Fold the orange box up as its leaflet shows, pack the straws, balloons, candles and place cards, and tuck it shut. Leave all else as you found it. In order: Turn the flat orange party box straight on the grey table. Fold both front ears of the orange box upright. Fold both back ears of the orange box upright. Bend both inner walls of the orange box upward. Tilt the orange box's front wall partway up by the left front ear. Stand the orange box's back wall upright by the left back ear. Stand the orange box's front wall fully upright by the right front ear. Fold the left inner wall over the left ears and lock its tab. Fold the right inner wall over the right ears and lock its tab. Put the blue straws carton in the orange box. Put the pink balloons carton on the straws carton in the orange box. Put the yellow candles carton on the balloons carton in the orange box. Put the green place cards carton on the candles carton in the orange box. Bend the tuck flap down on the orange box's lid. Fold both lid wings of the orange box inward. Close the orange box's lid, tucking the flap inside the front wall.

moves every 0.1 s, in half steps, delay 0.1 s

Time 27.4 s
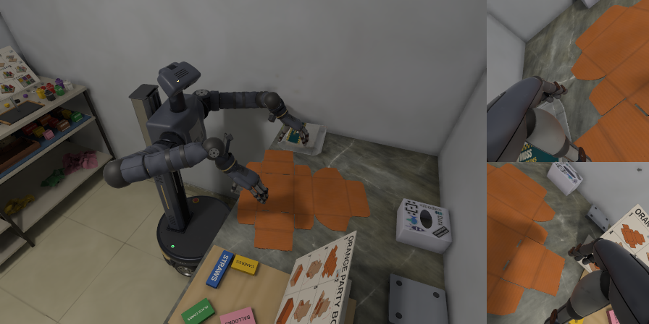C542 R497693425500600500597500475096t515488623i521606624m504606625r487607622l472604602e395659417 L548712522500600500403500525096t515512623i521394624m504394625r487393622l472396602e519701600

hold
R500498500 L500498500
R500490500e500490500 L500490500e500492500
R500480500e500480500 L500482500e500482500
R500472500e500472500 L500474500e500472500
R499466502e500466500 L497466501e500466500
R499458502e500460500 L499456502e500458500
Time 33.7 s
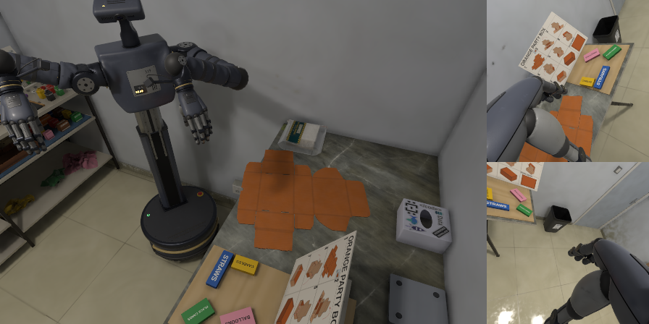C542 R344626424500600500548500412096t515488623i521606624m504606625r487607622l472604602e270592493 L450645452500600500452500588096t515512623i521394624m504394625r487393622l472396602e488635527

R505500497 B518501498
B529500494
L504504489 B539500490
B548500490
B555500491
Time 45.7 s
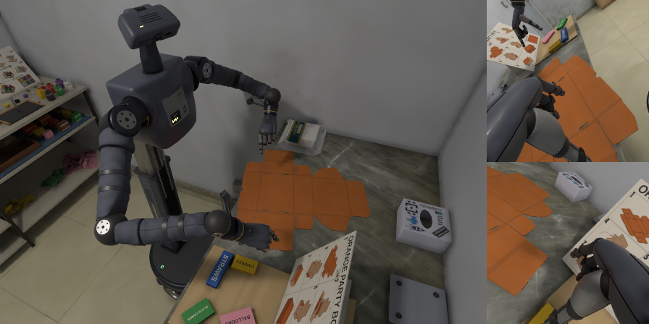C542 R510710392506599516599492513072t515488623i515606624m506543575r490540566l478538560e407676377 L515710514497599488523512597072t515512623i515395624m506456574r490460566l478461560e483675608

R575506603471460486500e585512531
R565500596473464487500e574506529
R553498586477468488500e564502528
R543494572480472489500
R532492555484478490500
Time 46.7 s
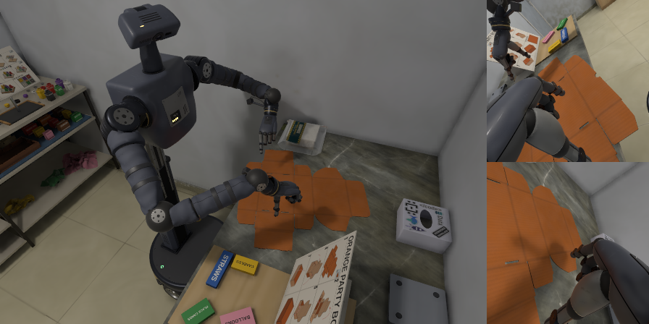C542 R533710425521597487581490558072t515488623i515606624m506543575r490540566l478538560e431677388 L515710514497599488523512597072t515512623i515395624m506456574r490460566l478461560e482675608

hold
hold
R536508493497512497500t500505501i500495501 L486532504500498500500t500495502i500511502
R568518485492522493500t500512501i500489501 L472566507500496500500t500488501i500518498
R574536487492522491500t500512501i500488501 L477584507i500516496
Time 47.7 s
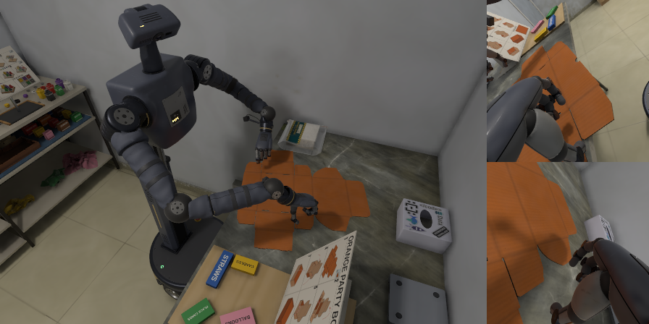C542 R551729421523595478589488544034t516512614i516579610m506543575r490540566l478538560e442683402 L510738515497599488521512597036t516489616i516420610m506456574r490460566l478461560e473684606

R502552501498502499500t499501498i500499500 Lt500491503i502511495m500500497r500500498l501499498
Rt499504500i500495498m500500498r500500499l501501498 Lt500499498i500500499m500501500r499500500l501500500
Rt500502500i500499500m500500499r500499500l501501499 Lm500500501r500500501
Rt501505499i501496499m500500498r500500498l500501498 Lr500500501l500500501
Rt501499498i500502499m500500501r500500501l500500501 Lt500502497
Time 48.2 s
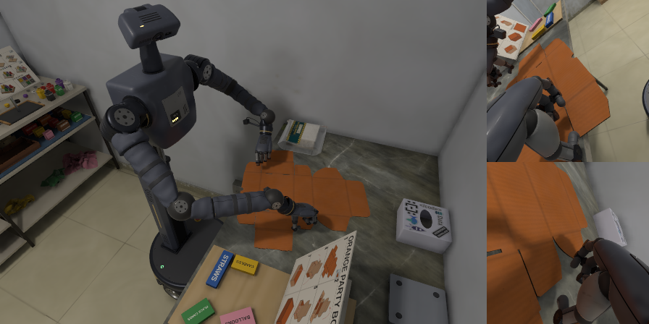C542 R552738421524594477589488543028t515517609i516576609m506543573r490540566l479539559e442685405 L510738515497599488521512597028t516483609i516423607m506456574r490460566l479461560e473684606

hold
R498508499r500500501 L500506500
R498522499 L497514501
R497532501 L496520501
R499532504 L497522501
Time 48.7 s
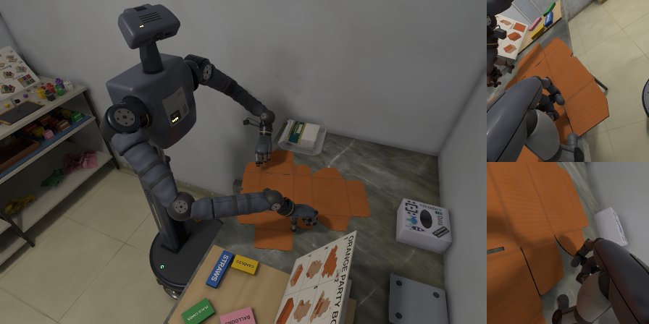C542 R551741421523594477589488543030t516516607i516578608m506543574r490540566l479539560e442686406 L510740515497599488521512597030t516484607i516423607m506456574r490460566l479461560e473685606

R499526504 L497518501500498500500
hold
L500502500
R499510497
hold
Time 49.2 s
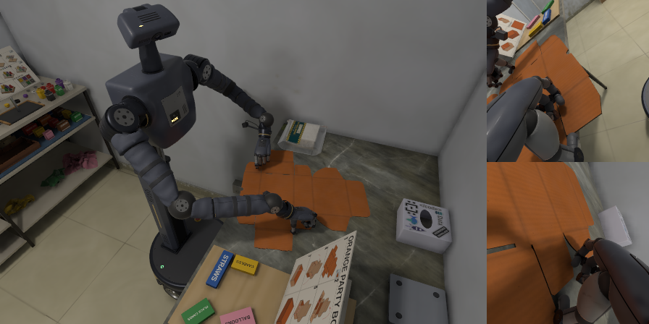C542 R551744421524594477589488543029t515516607i516578608m506543574r490540566l479539560e442687407 L509743516497599488521512597030t516484607i516423607m506456574r490460566l479461560e472685605

L503500499
hold
L503500497
Rt502499501
L503500499
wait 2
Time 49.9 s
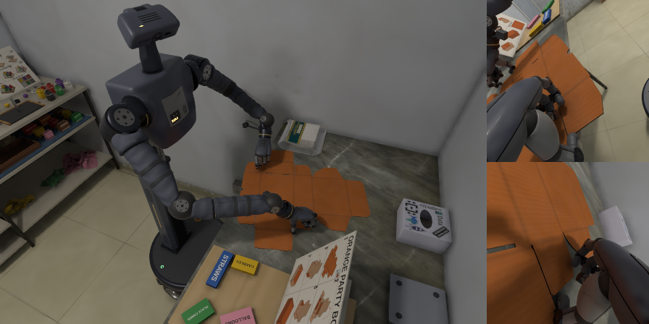C542 R551744421523594477589489543029t515517607i516578608m506543574r490540566l479539560e442687407 L510743515497599488521512597030t516484607i516423607m506456574r490460566l479461560e472686605

R495506503t503498500 L506506494
R490502505 L513510487
R485502495 L519508481
R481502481 L525504477
R479504476t502499500 L530504474t498499500
R480506472e479498474 L534504476
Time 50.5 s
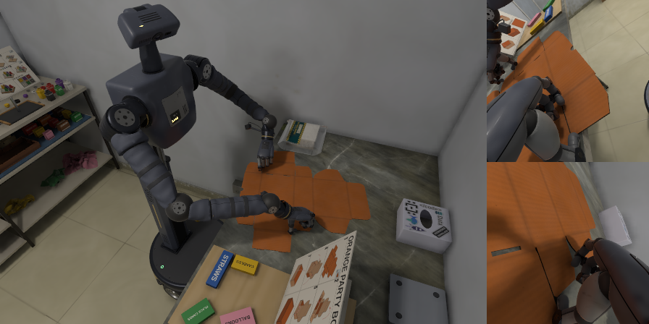C542 R548744420524594476589489544030t516516607i516578608m506543574r490540566l479539560e438688404 L514744512497599488520512597030t518485607i516423607m506456574r490460566l479461560e476689600

R481506477 L537504479t497499500
R478504478 L539504484t496498499
R475504481 L540504488t495498499
R474506485 L539504492
R470506490 L538504494
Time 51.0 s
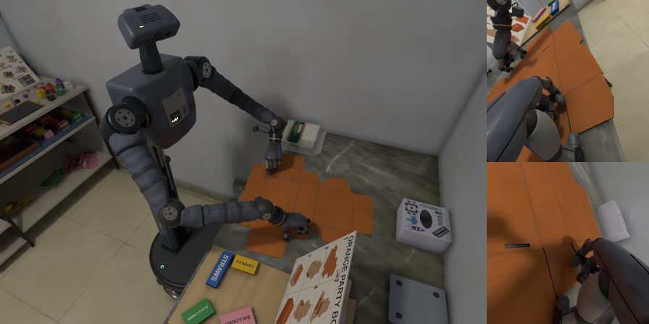C542 R542744413524594476589488543030t515516607i516578608m506543574r490540566l479539560e432687398 L524744508497599489520512597029t516484607i516423607m506456574r490460566l479461560e481691593

R469506492 L535502495
R480506495t503499500 L524502498t498500500
hold
Rt503499500 L503502499t500501500
hold
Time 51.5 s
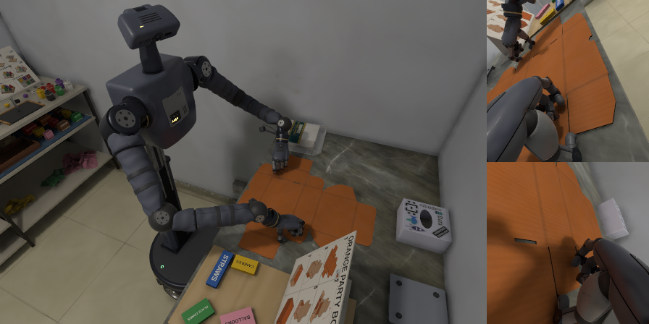C542 R537744412524594477589488543029t516517607i516578608m506543574r490540566l479539560e429688396 L529744507497599488521512597029t514483607i516423607m506456574r490460566l479461560e484692591

R499504497 L499500502500502500500
R505490491t503498500 L485486512500510500500
R509472486502498501500 L475472523500518500500t501501500
R491448495504494501500t500499500 L478476520
R464436513505486504500t498500500
R436454527508478507500t498501500 L497498501499502502500t501500500
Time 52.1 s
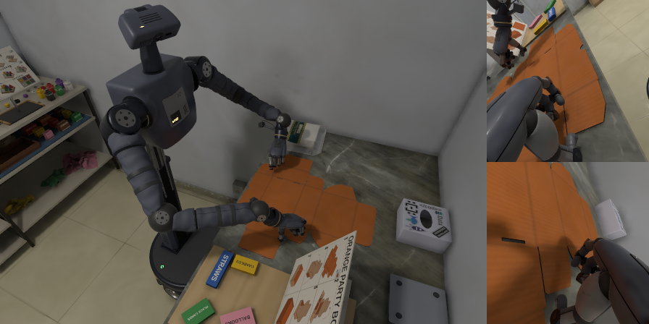C542 R536736411523595479588489546030t518515607i516578608m506543574r490540566l479539560e427684390 L526740511497599489529512595030t515484607i516423607m506456574r490460566l479461560e483689595

R419482534511472510500t498501500
R411500538514468513500 L501500498
R411500539514466513500
R410502541513468511500
R412502542513468511500
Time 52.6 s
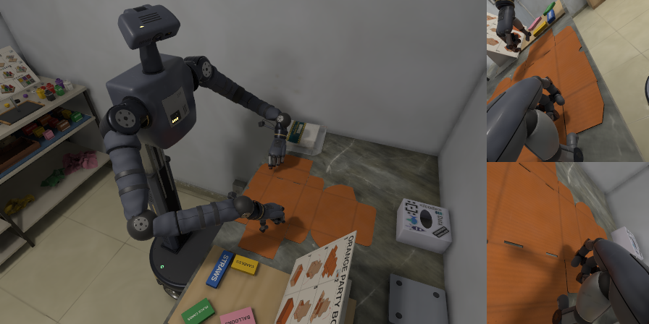C542 R514732421518598495573490567030t516516607i516578608m506543574r490540566l479539560e413680382 L526740511496599488529512595030t516484607i516423607m506456574r490460566l479461560e484689594

R412500542514468513500
R414506541514468513500
R430532533511474510500
R447554524508480507500
R473542512
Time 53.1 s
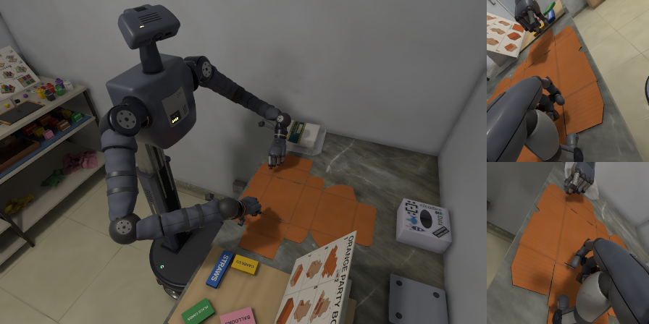C542 R493736432508599509554488583030t516516607i516578608m506543574r490540566l479539560e404681380 L526740511496599488529512595030t516484607i516423607m506456574r490460566l479461560e484689594

R490516503501496503500
hold
hold
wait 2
L497500501
hold
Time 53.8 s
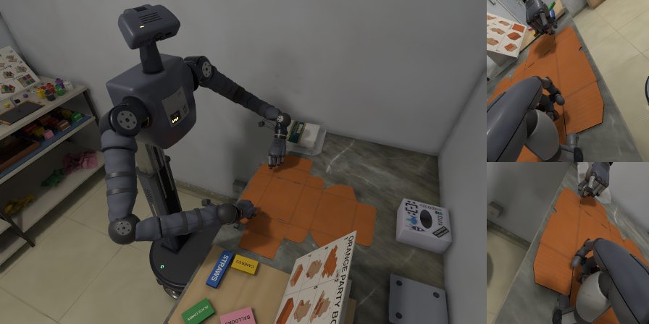C542 R490740432506599510552488585030t516516607i516578608m506543574r490540566l479539560e404681381 L526740511496599488529512595030t516484607i516423607m506456574r490460566l479461560e483689594

hold
hold
R499510502 L498510499
R499522502 L498520499
R500526500 L500526500
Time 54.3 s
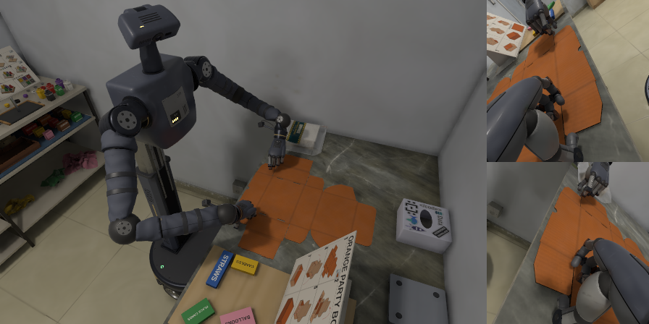C542 R490742433506599510552488585030t516516607i516578608m506543574r490540566l479539560e404682382 L525742511496599488529512595030t516484607i516423607m506456574r490460566l479461560e483690594

R500522500 L499524502
R498514499 L499514502
hold
hold
Rt501499500
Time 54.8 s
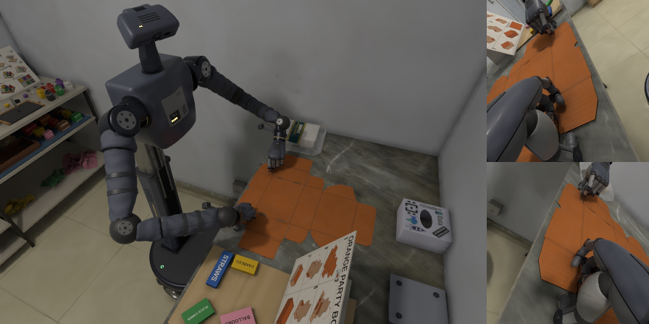C542 R490744433507599510552488585029t515517607i516578608m506543574r490540566l479539560e404683382 L525744511497599489529512595029t515483607i516423607m506456574r490460566l479461560e483690593

hold
R500506500t501498500 L500506500t501502501
R501502503 L499504497
R504502508 L498502493
R504502512e506498500 L496504488
R505502516t501499500 L492504485
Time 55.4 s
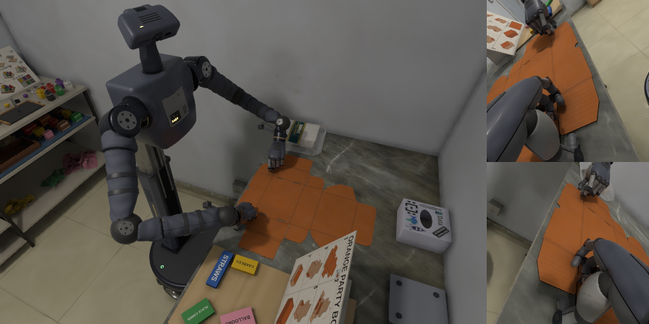C542 R491744434506599510552488585030t516516607i516578608m506543574r490540566l479539560e405683382 L525744510496599489529512595030t516485607i516423607m506456574r490460566l479461560e483691593

R507500517 L491502484t501500500
R504496512 L493498489
R503490505 L496490492
R503484505t500501500 L496486494t501498499
R503482505t500502499 L497482495t500497499
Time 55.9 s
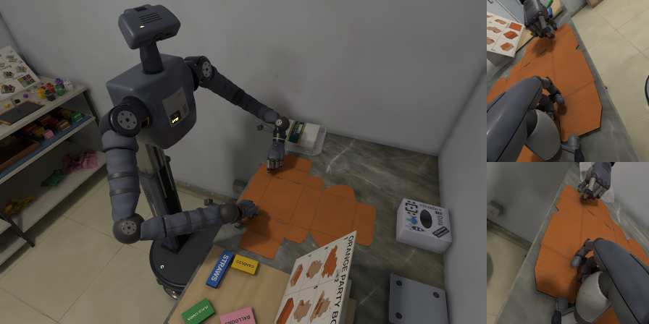C542 R492743436506599510552488585032t517513608i516578608m506543574r490540566l479539560e406683382 L524743508496599489529512595032t517486608i516423607m506456574r490460566l479461560e483691593

R502482507t500503499 L496482494t500497498
R503480510 L497480490t500497498
R505468516503500499500t500504498 L493468483497500501500t500496498
R511454525508500496500 L489456475493500502500t499496498
R514452534513500494500t500505498 L484454467486500504500
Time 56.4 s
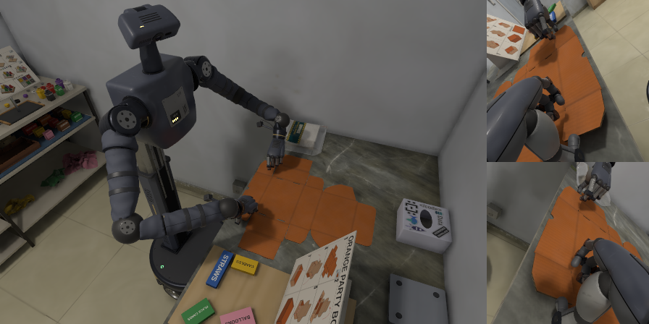C542 R493735437507599511551486585032t517513608i516578608m506543574r490540566l479539560e407681381 L523735506496599487529513595032t517486608i516423607m506456574r490460566l479461560e484689593

R516458541518500491500t499506498 L481460462481500506500t499495498
R520470547521500488500t499505498 L479470455478500509500t499495498
R522482548523500487500 L479482451475500511500
R524494548525500487500 L479494451473500510500t499499499
R524502548525500487500t500499500 L479502451471500509500t500502500
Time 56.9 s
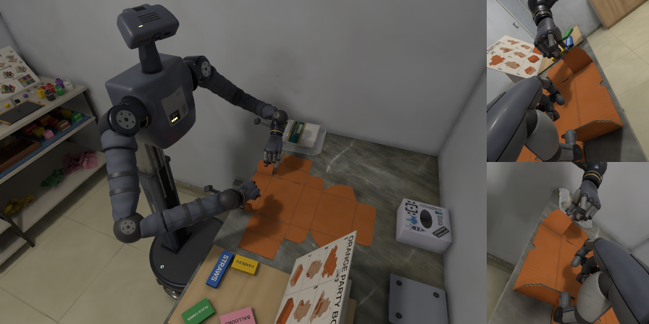C542 R497726449517594529549466580025t516521605i516578608m506543574r490540566l479539560e408684384 L518726495490594468528533590024t516479605i516423607m506456574r490460566l479461560e482693591

R522512548526500486500t500497501 L481512451471500509500t500504501
R521522543527500484500t500495501 L482522454471500511500t500506502
R518530534524500485500t500496501 L485532463473500510500t500504501
R509542522519500487500 L489542477479500506500t500503501
R504550514511500493500 L492550487487500502500t500502500
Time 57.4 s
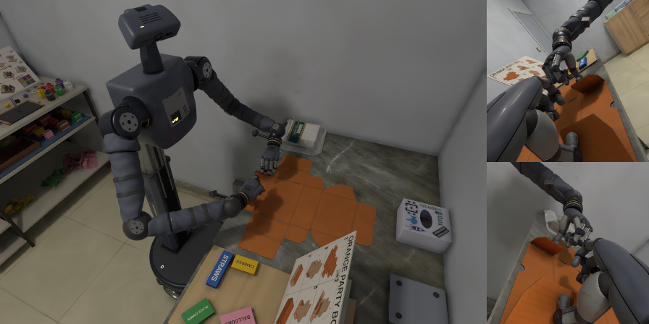C542 R503732460529583548543444571029t516517607i516578608m506543574r490540566l479539560e406696395 L513732484483583447524556579029t516484607i516423607m506456574r490460566l479461560e475702582

R503550510t500498500e502520526 L496550492
R503532503e504508512 L499534497
R501508498 L502508501502500501500
R498472493497500501500 L504474508504500501500
R495436484494500504500 L508436515507500498500
